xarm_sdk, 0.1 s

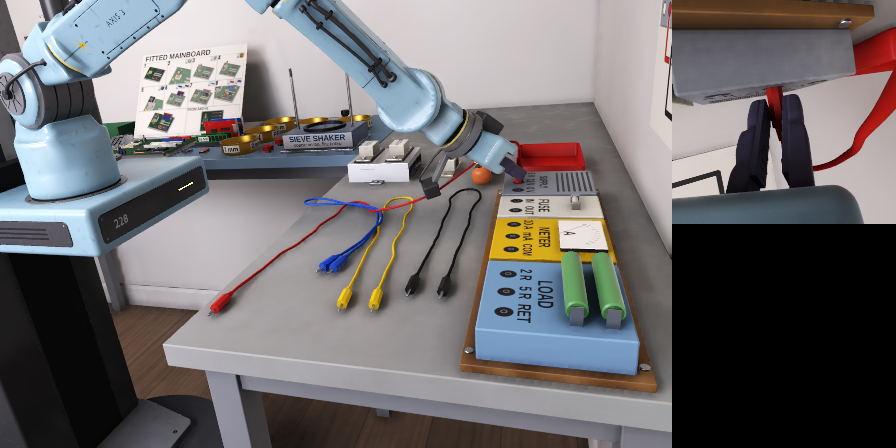R 778 128 60, 67 38 -64, -50 87 0, 11. Base. Camera 814 -680 296, -35 87 -35, 94 33 -12
arm.set_servo_cartesian([778.1, 127.5, 60.2, -179.8, 50.4, -150.1])
arm.set_gripper_position(124)
base.move(0.0, 0.0, 0.0)

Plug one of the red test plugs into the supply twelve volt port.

arm.set_servo_cartesian([778.0, 127.5, 59.2, -179.8, 50.4, -150.1])
arm.set_gripper_position(244)
